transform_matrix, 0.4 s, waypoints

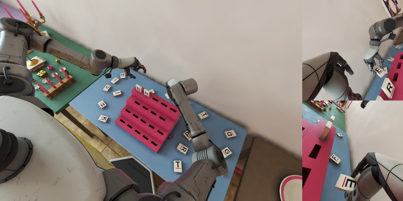R 658 10 132, 13 3 -99, 42 90 8, 22, tips 14 23 134, 16 74 135, 7 48 69, -11 45 61. L 569 188 275, 32 -27 -91, -73 54 -42, 35, tips 13 -15 134, 16 -86 136, 7 -47 80, -11 -43 71. Base. Camera 153 -206 852, 44 33 -83, 58 -81 -2
right matrix: -0.897 0.422 0.131 0.658 0.429 0.903 0.031 0.010 -0.105 0.084 -0.991 0.132; gripper: 0.022; thumb: 0.014 0.023 0.134; index: 0.016 0.074 0.135; middle: 0.007 0.048 0.069; ring: -0.011 0.045 0.061
left matrix: -0.603 -0.731 0.319 0.569 -0.797 0.540 -0.268 0.188 0.024 -0.417 -0.909 0.275; gripper: 0.035; thumb: 0.013 -0.015 0.134; index: 0.016 -0.086 0.136; middle: 0.007 -0.047 0.080; ring: -0.011 -0.043 0.071
base: 0.000 0.000 0.000

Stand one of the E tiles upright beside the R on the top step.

right matrix: -0.819 0.227 0.528 0.619 0.274 0.962 0.012 0.043 -0.505 0.154 -0.849 0.195; gripper: 0.007; thumb: 0.015 0.040 0.131; index: 0.018 0.059 0.132; middle: 0.007 0.049 0.068; ring: -0.011 0.046 0.060
left matrix: -0.603 -0.731 0.320 0.569 -0.798 0.541 -0.267 0.188 0.022 -0.416 -0.909 0.275; ring: -0.011 -0.044 0.070
